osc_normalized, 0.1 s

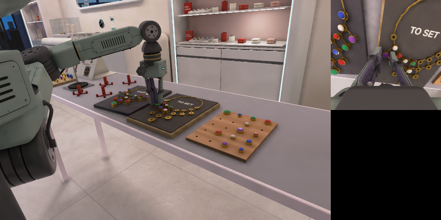R 743 -44 47, 0 0 -100, -21 -98 0, 20. Base. Camera 23 -373 346, 85 35 -40, 35 -93 -9

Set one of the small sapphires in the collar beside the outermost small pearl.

[0.000, 0.000, 0.026, 0.000, 0.000, 0.000, 0.52, 0.000, 0.000, 0.000]
